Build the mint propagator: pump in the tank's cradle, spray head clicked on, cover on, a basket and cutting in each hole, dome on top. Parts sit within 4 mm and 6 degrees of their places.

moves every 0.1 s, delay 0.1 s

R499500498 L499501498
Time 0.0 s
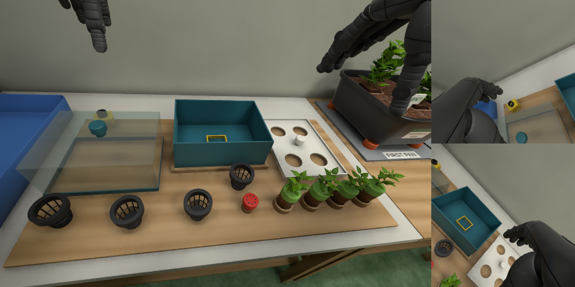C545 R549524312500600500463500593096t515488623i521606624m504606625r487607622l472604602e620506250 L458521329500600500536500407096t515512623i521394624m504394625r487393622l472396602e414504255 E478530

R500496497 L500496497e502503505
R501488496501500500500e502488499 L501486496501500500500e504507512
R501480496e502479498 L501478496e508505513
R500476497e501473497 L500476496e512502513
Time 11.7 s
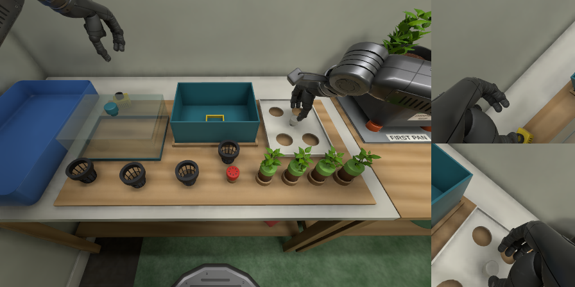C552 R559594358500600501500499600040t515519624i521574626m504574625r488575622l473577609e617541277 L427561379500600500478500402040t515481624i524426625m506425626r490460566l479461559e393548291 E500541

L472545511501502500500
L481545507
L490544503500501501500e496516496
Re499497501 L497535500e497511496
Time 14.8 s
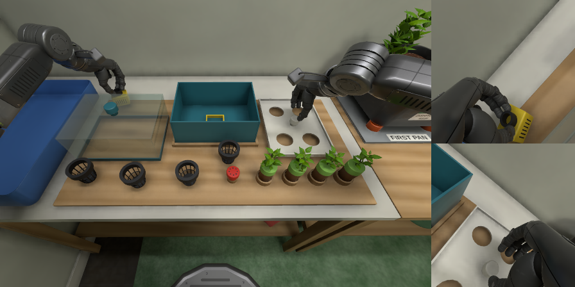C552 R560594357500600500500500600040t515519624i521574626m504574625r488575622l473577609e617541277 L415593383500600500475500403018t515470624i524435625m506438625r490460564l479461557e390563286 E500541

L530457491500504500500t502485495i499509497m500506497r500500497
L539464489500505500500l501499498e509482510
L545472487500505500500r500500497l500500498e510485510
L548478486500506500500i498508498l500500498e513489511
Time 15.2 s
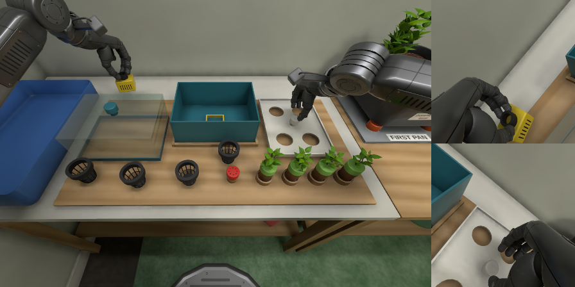C552 R560594357500600500500500600040t515519624i521574626m504574625r488575622l473577609e617541277 L429576380500600501468501405018t515470624i525436625m506438624r490460561l479460555e391556289 E500541

L551484485500506500500e515492512
L553488484500507500500r500499498l500499498e517494512
L552493485500507500500e519496513
L552496485500506500500e521496513
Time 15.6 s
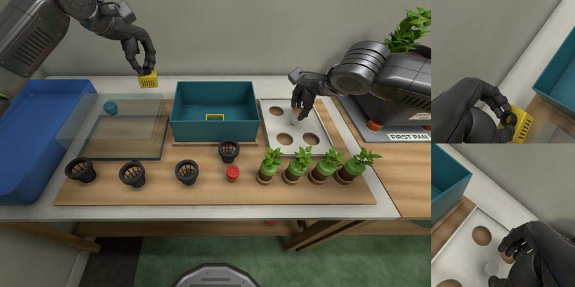C552 R560594357500600500500500600040t515519624i521574626m504574625r488575622l473577609e617540277 L448570374500600501461500408018t515469624i524435625m506438624r490460558l479460553e397553293 E500541

L553501484499506499500t502486496i498509497r500499499l500499499e523500513
L553504484500507499500e523500512
R500501499 L551510485500507500500
L551515485500506500500r499499499
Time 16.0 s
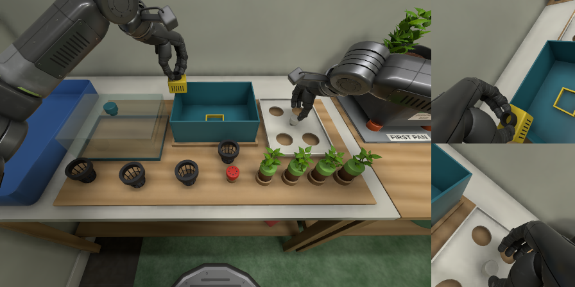C552 R559594357500600501500499600040t515519624i521574626m504574625r488575622l473577609e617541277 L473570368500600500451500413018t515470624i524435625m506438624r490459557l478458551e405553298 E500541

L548522486500506499500
L542529487500506499500
L532535490500504500500
L521536493500502500500
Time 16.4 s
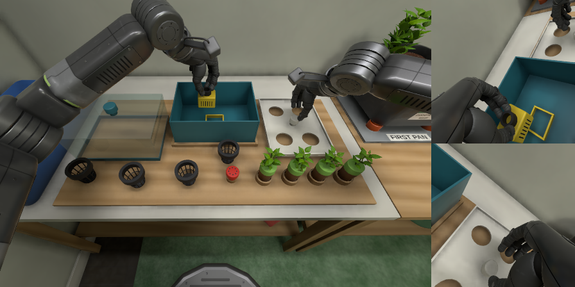C552 R560594357500600501500499600040t515519624i521574626m504574625r488575622l473577609e617541277 L493580362500600500444500417018t515470624i524435625m506438624r490458556l478458551e415558302 E500541

L511531495e504512500
L503521498
L499511499
hold
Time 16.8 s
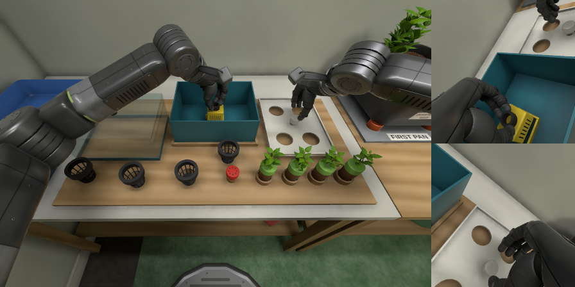C552 R559594357500600501500499600040t515519624i521574626m504574625r488575622l473577609e617540277 L497592361500600500443500418018t515470624i524435625m506438624r490458556l478458551e417564302 E500541

hold
L499500499500501500500
hold
hold
hold
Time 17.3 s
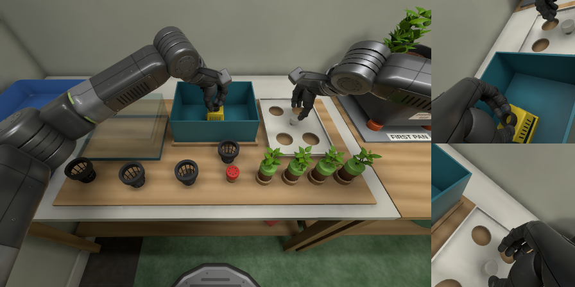C552 R560594357500600501500499600040t515519624i521574626m504574625r488575622l473577609e617540277 L497592361500600500442500419018t515470624i524436625m506438624r490458556l478458551e417564302 E500541

hold
L498500499
L497501499
hold
L499500499
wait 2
L499501499500499500500
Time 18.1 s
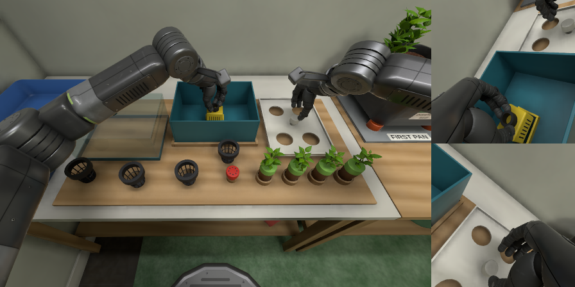C552 R560594357500600501500499600040t515519624i521574626m504574625r488575622l473577609e617540277 L497592361500600500442500419018t515470624i524436625m506438624r490458556l478458551e417564301 E500541

L498503500501498500500
L498505499501498500500
L498507499500498500500t501486496m499505499r500499500
L499508499
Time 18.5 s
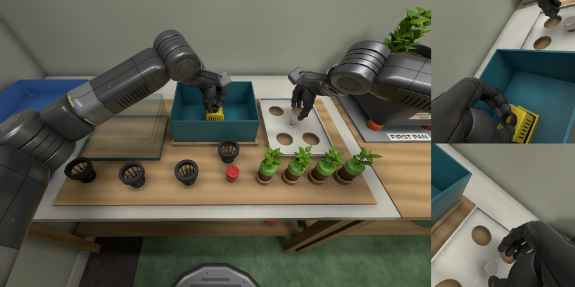C552 R560594357500600501500499600040t515519624i521574626m504574625r488575622l473577609e617540277 L496594361500600500444500417018t515470624i524435625m506438624r490458556l478458551e417565301 E500541

L500508499
L499507499
L499506499
L499504499
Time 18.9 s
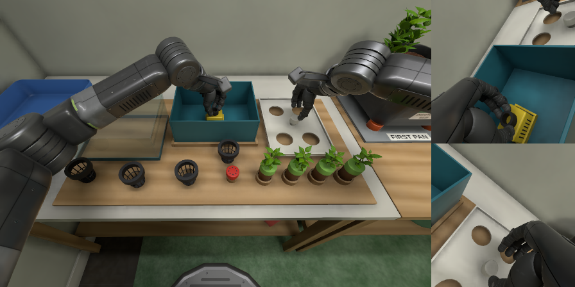C552 R560594357500600501500499600040t515519624i521574626m504574625r488575622l473577609e617540277 L496597361500600500445500417018t515470624i523436625m505438625r490457556l478458551e417567301 E500541

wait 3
Lt501492498i500504499m500502499
Lt500499500i500500501m500500501
L499501499t500501500i500499500m500499500
Lt500501500i500498500m500498500
Lt500502500m500497500
L499499499t500503500i500497500m500497500
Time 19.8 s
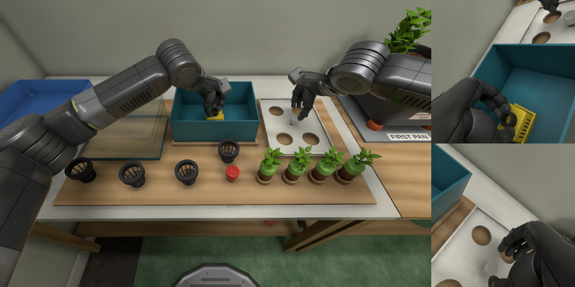C552 R560594357500600500500500600040t515519624i521574626m504574625r488575622l473577609e617541277 L496597361500600500445500417021t514472624i524434625m505438625r490457556l478458551e417567301 E500541

L499490499t500509500i500491500m500490500r500501502l500501503
L500478498t500503500i500497500m501496500r500503504
L501467494500502500500t501506500i500494500m501493500r500502506l501503504
L502462487500503500500t501506500i500494500m501492500r500501504l501501505
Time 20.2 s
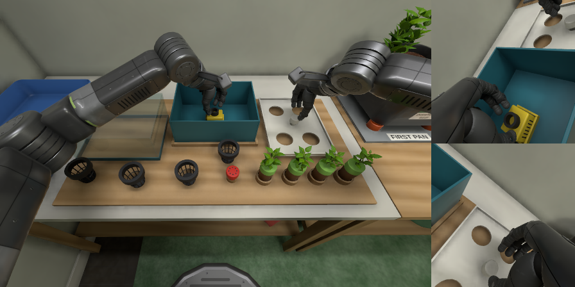C552 R560594357500600501500499600040t515519624i521574626m504574625r488575622l473577609e617540277 L497593361500600500445500417034t514478624i524428625m506430625r490459558l478459553e417565301 E500541

L504466477500505500500i500495500
L506474467500508500500t500504500m500496500r500500502e495485500
L509486457500511500500r500500502l500500502e492492498
L510496451500512500500r500500502e492500497
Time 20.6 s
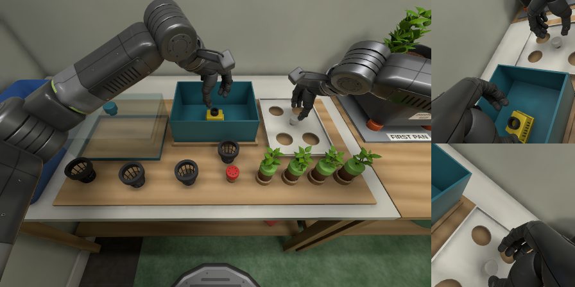C552 R560594357500600501500499600040t515519624i521574626m504574625r488575622l473577609e617540277 L499579352500600500438500421046t515483624i524423625m506422625r490460563l479460558e416558302 E500541

L511506448499513500500r500500502e493506497
L511513448499513500500r500500502
L511519450499513500500
L510522453500512500500
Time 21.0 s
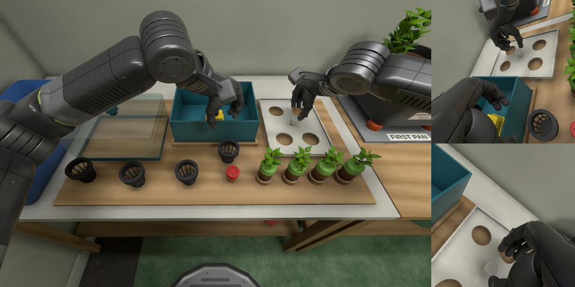C552 R560594357500600501500499600040t515519624i521574626m504574625r488575622l473577609e617541277 L504580331500600501425500434047t515484624i524423625m506422625r490460565l478461559e413561301 E500541

L509525458500511500500
L507525465499509499500
L504521476499506499500
L502517486500503500500
